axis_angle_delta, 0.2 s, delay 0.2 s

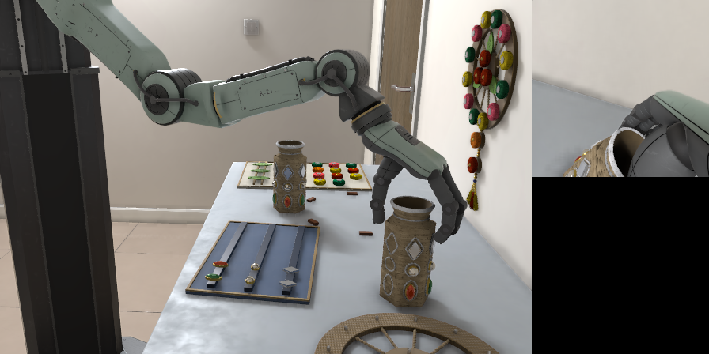R 750 403 136, 0 0 -100, 89 45 0, 87, tips 20 4 148, 27 109 150, 5 110 150, -16 110 145. Camera 1261 -188 431, -82 50 -29, 52 85 1

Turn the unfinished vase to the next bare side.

position: 0.0 0.0 -0.3; rotation: 0.52 -0.82 -0.26 0.1; gripper: 7.9; thumb: 0.0 0.5 0.0; index: 0.0 -0.4 0.0; middle: 0.0 -0.4 0.0; ring: 0.0 -0.4 0.0
